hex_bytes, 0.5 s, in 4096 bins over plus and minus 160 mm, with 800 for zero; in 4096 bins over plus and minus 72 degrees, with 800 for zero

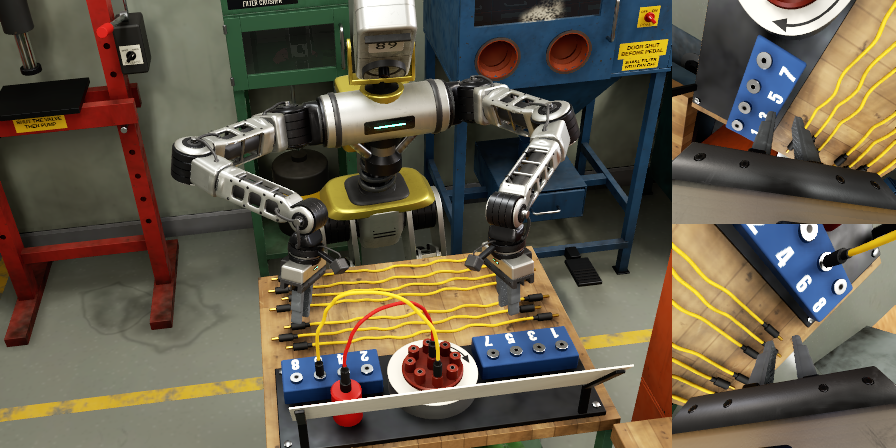R -133 1067 1189, -14 96 -25, -38 -29 -88, 24. L 277 1053 1176, 7 99 -13, -37 14 92, 24. Base. Camera 1168, -3 58 81, 100 6 0

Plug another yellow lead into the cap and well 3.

88173688983753356DC785159979257E44E294EC7D800800800
